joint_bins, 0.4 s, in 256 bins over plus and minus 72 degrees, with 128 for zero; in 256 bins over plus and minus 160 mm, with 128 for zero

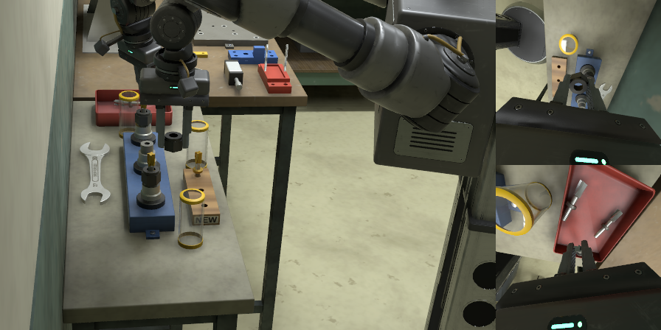R joints 103 7 -132 58 -72 32 88, 631 -235 70, -11 -14 -98, 77 -64 0, 13. L joints 122 26 -115 117 -68 21 102, 471 189 177, 0 0 -100, 97 23 0, 29. Torso joints 729. Base. Camera 210 1352 786, 10 -87 -48, -99 -15 7

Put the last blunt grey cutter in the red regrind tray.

124 127 128 126 130 126 128 60 128 128 128 128 128 128 128 0 128 128 128 128
